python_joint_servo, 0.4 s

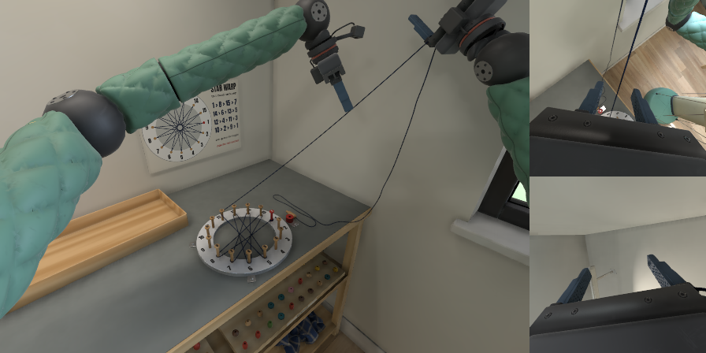R joints 50 50 -5 116 36 -26 -60, 764 -431 636, 77 28 57, 54 19 -82, 100. L joints 101 5 -73 73 113 -85 147, 776 -280 411, -14 -48 -86, -96 27 0, 50. Torso joints 562. Base. Head -6 28. Camera 154 -15 549, 88 -9 -47, -10 -100 0
right.servo_j([0.870, 0.870, -0.087, 2.032, 0.624, -0.459, -1.039])
right.gripper.move(0.100)
left.servo_j([1.764, 0.088, -1.280, 1.272, 1.964, -1.476, 2.558])
left.gripper.move(0.050)
torso.move(0.562)
base.move(0.000, 0.000, 0.000)
head.move(-0.098, 0.480)

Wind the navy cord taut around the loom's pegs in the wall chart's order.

right.servo_j([0.875, 0.881, -0.089, 2.029, 0.634, -0.456, -1.039])
left.servo_j([1.795, 0.021, -1.284, 1.215, 1.966, -1.468, 2.570])
left.gripper.move(0.040)
torso.move(0.563)
head.move(-0.100, 0.480)
